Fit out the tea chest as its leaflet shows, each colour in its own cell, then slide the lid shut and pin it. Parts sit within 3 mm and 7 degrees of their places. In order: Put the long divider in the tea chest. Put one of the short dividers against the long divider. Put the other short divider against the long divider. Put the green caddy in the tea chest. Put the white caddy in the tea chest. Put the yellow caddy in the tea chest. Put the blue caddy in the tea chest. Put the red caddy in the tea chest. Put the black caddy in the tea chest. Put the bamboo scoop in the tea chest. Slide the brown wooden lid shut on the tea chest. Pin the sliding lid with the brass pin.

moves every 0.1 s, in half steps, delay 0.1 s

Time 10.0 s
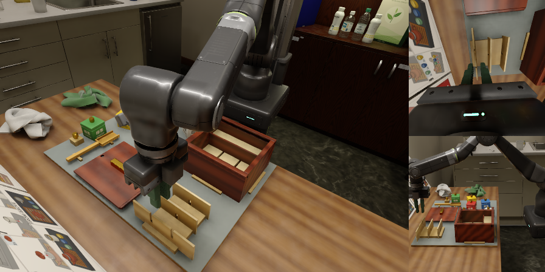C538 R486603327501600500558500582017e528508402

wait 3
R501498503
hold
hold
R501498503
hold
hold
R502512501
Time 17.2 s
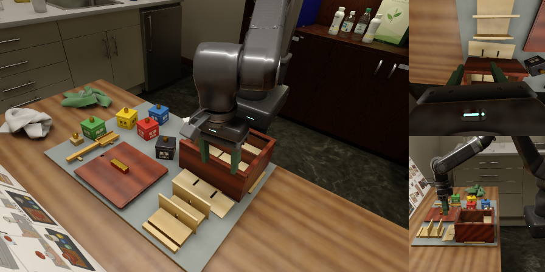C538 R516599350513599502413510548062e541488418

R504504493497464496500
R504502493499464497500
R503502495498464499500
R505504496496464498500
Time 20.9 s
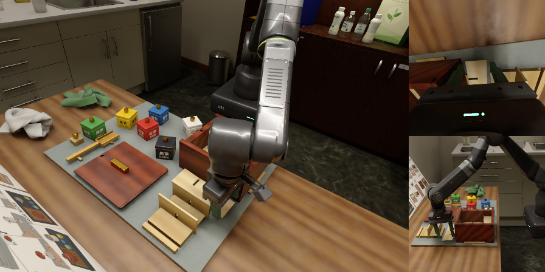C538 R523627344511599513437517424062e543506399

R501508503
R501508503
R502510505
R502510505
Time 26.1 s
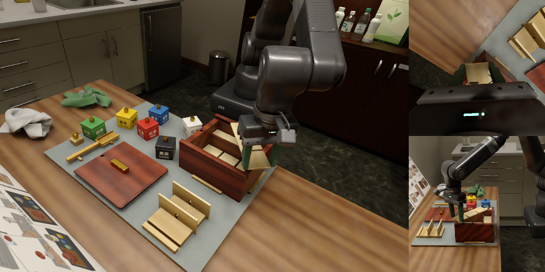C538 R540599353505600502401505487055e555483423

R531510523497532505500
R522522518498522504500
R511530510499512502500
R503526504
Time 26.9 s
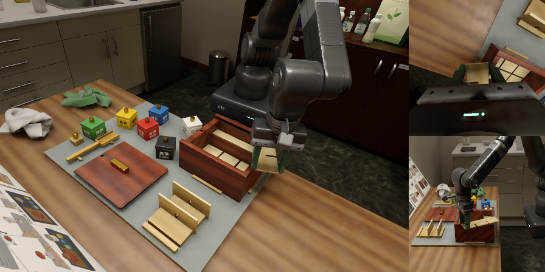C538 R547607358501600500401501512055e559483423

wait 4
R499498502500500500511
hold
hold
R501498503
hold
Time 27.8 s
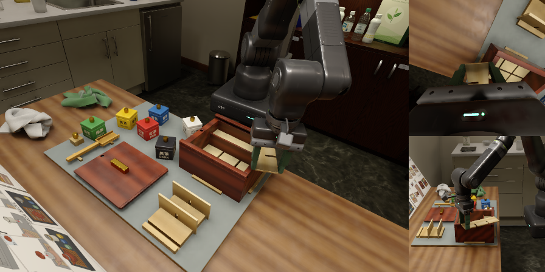C538 R546607358501600500401501512064e559483423

hold
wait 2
R500484504500500504500
R502472505502500510500
R504474509503502520500
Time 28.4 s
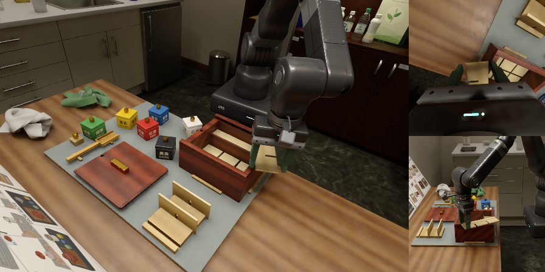C538 R547604358499600500401499512066e559483424

R507486513505500530500
R509492514505500534500
R509496514505500534500
R507498513505500534500
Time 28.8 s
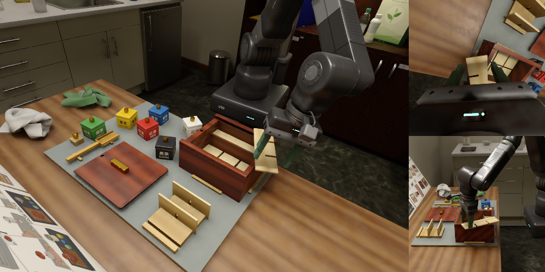C538 R548601360477597503404477512066e565482426

R507498513504500536500
R507498513504500536500
R509498514506500535500
R509500514506500535500
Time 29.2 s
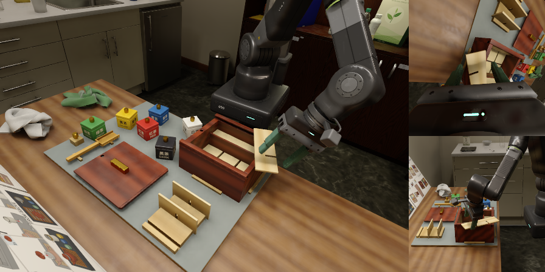C538 R550601362452587506413452511066e573484424

R510500512504500536500
R507498513504500536500
R509498514505500534500
R510500512505500534500
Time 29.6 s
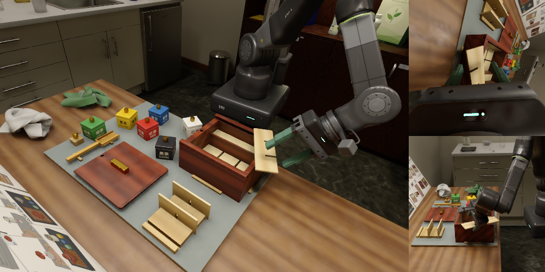C538 R552601364433573509427432509066e581490419

R510500512504500536500
R511502513504500536500
R511502513506500535500
R511502513506500535500
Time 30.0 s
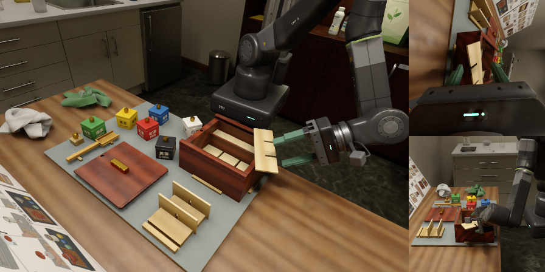C538 R555602367414549511451413506066e590498414

R511502513505500534500
R512504511505500534500
R514506512505500534500
R514508512505500534500
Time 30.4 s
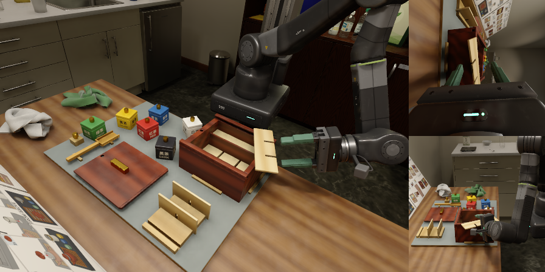C538 R558603369404525513475403503066e599509408

R514510512505500534500
R511514510504500527500
R505516507502500517500
R502510505
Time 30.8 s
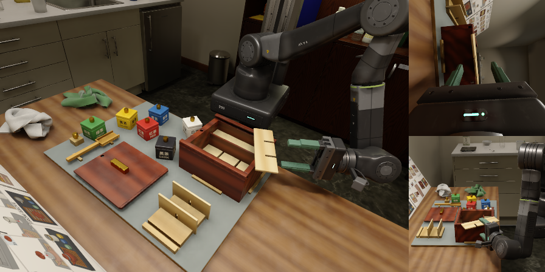C538 R561605371401503513497400500066e606521402

hold
R499500502500500500500
hold
hold
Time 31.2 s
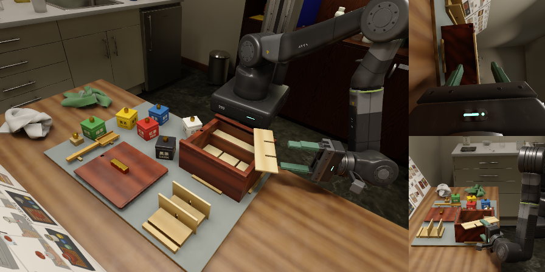C538 R561606371401500513499400500066e607524401

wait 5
R497498501
hold
hold
hold
R482500504500502500460
R467500507499502502460
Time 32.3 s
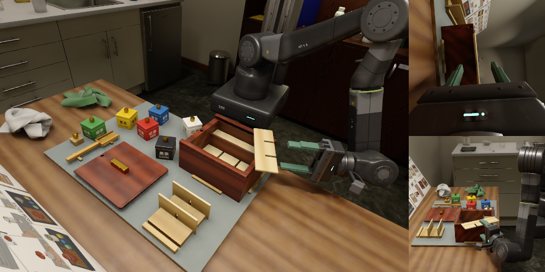C538 R561606371401501513499400500066e607524401

R462498507499500502460
R465498506500500500460
R472498506500500500479
R479500505
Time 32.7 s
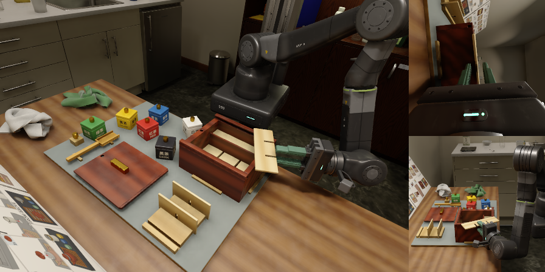C538 R553606372401500514500400500026e603523399

hold
R496498503
hold
hold
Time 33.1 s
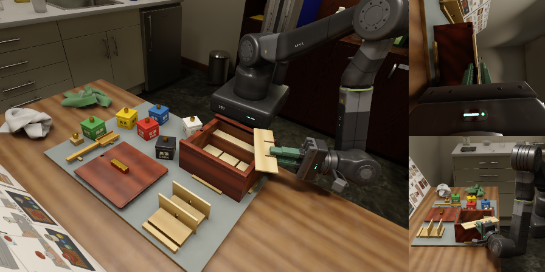C538 R551607372401500513500400500016e601523398

hold
hold
R499498502500500500484
hold
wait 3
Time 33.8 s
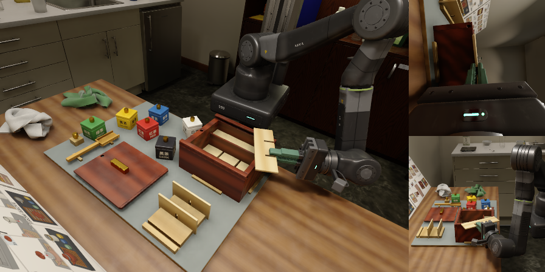C538 R551606372401500513500400500004e601523399

hold
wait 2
R498478504
R498454504501500498500
R492442503504494488500
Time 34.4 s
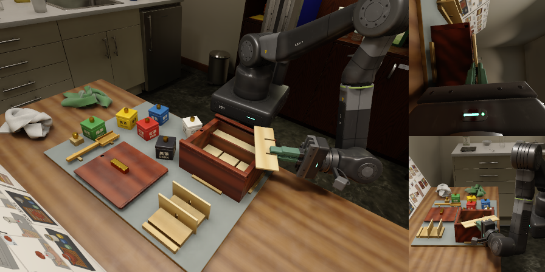C538 R551603373401500513500400499004e601521399

R483444502507488479500
R478456502510484473500
R478472502513484471500
R478482502513484471500
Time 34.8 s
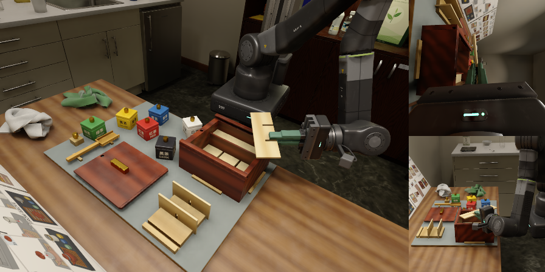C538 R547593373401516505484402492004e595505409

R480488503511484470500
R480492503511484470500
R480492503513484471500
R480494503513482471500
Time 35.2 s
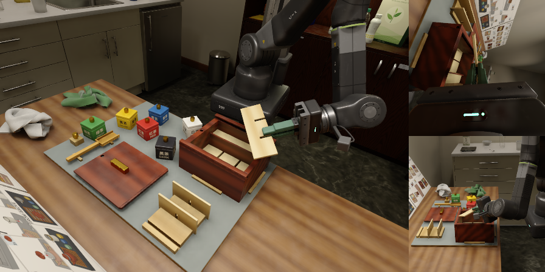C538 R543591373407537496464409480004e586492419

R480496503511482470500
R482496504511484470500
R482496504511484470500
R481498506513484471500
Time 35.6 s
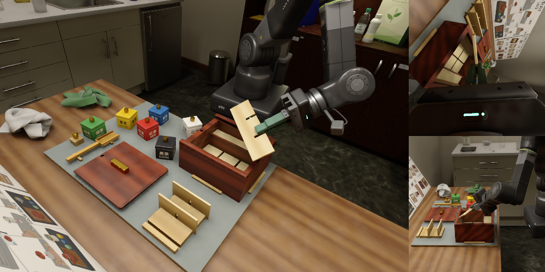C538 R539590373419558489448422466004e577482429

R481500506513484471500
R483500507511484470500
R483500507511484470500
R483500507513484471500
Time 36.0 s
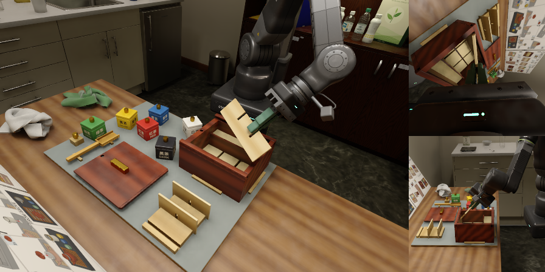C538 R535590374436576486438439451004e569476438

R486500506513484471500
R486500506511484470500
R485500508511484470500
R485502508513484471500
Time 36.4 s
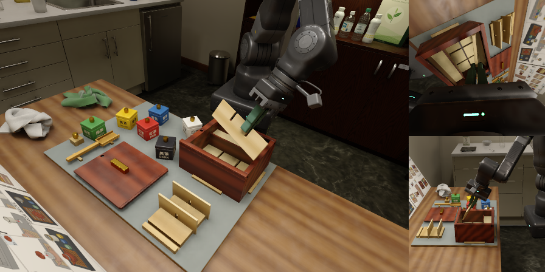C538 R532591375457589488433459438004e562473445

R485502508513484471500
R485502508513484471500
R486504509513482471500
R486506509513482471500
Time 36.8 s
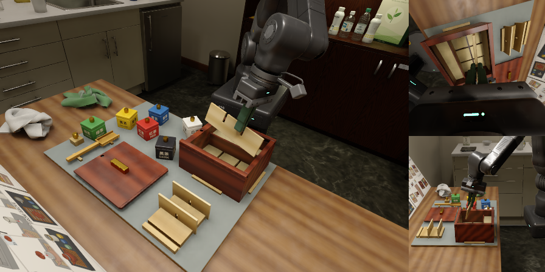C538 R529591376479598493434481427004e557472447

R487506507512484473500
R490506506508488480500
R493506505506492485500
hold
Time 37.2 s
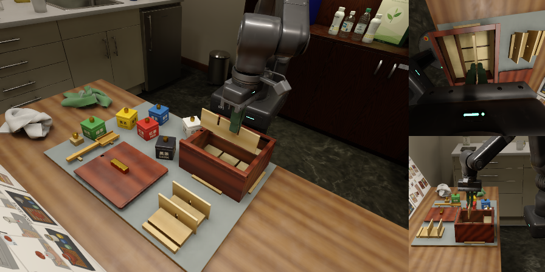C538 R526593378498600499440498420004e552473444

R499500502501498498500
hold
hold
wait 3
R499512502
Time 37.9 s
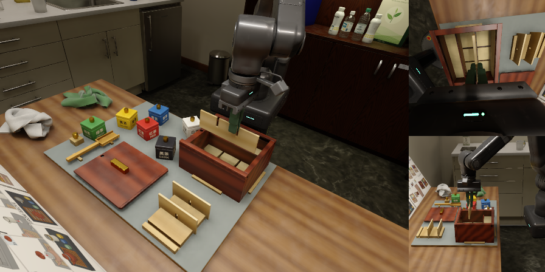C538 R526593378500600500442500419004e551474442

R501526503
R502534501
R503538499
R502554501
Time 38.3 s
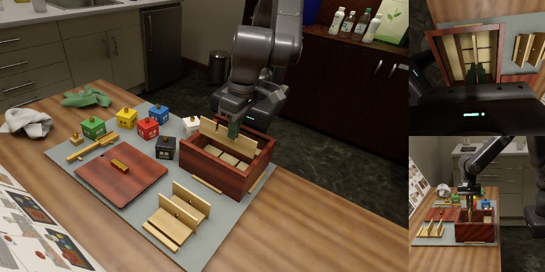C538 R526600378500600501442500419004e550475439

R501570503
R501572503
R499562502
R501544503
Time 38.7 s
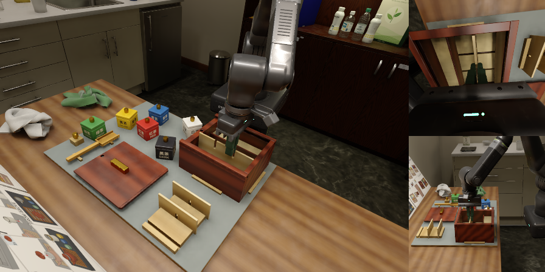C538 R526614378500600501442501419004e549480429

R501526503
R501518503
R499514502
R499508502
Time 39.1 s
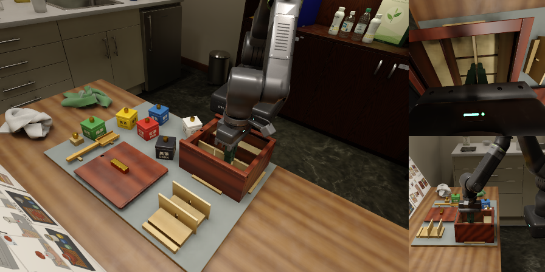C538 R526621378500600500442500419004e549484423

R501502503
hold
hold
hold
hold
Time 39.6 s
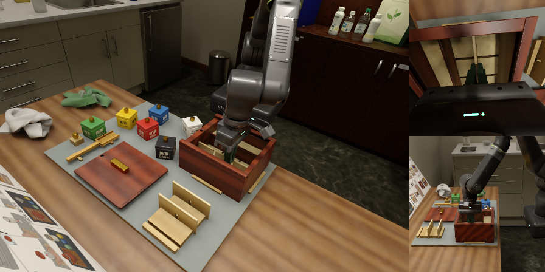C538 R526621378500600500442500419004e548485422

R499498502500500500512
hold
hold
hold
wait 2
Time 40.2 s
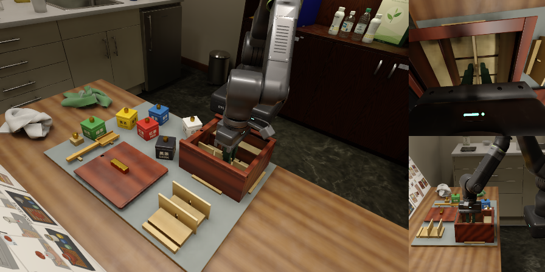C538 R526621378500600500442500419016e548485422

R501478503
R500452500
R495430493
R485422481
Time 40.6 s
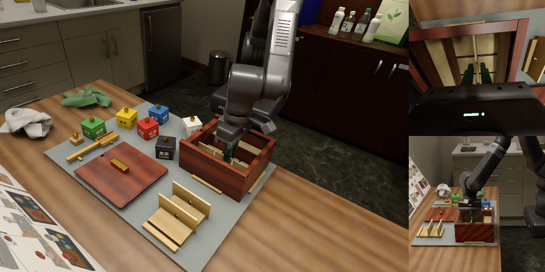C538 R526617377500600500442500419016e549482426

R468442454
R452470427
R445496412
R443512411
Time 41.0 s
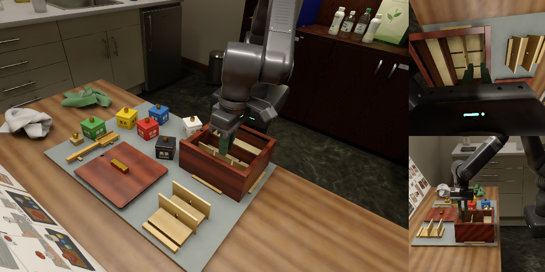C538 R520604367500600500442500419016e547481428

R445524415
R449530421
R463530442497500501500
R476524465
